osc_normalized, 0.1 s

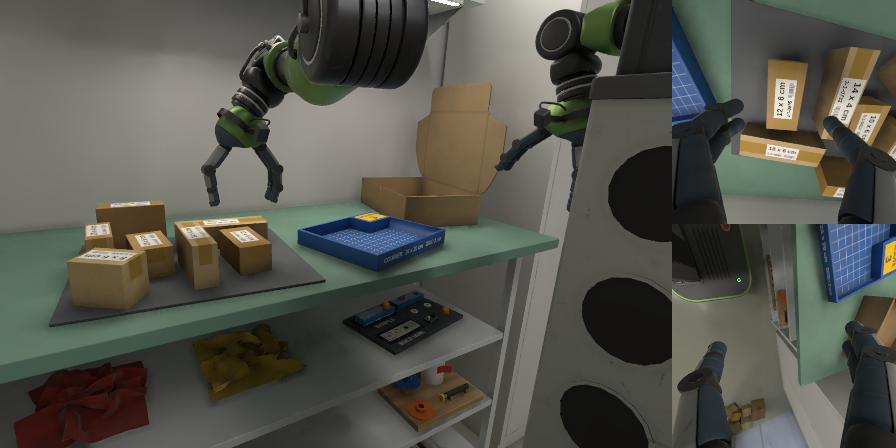R 175 -224 179, 34 0 -94, 94 0 34, 126, tips 0 -75 146, 12 74 147, -12 74 147. L 448 221 135, 0 0 -100, -2 100 0, 88, tips 0 53 145, 12 -52 146, -12 -52 146. Base. Camera -221 439 277, 82 -51 -27, -52 -85 4

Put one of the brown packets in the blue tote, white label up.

[-0.002, -0.001, 0.000, 0.000, 0.000, 0.000, -1.00, 0.000, 0.000, 0.000, 0.000, 0.000, 0.000, 0.000, 0.000, 0.000, 0.006, 0.000, -0.058, 0.000, 0.000, 0.000, -0.26, 0.000, -0.019, 0.000, 0.000, 0.019, 0.000, 0.000, 0.019, 0.000, 0.000, 0.000, 0.000]
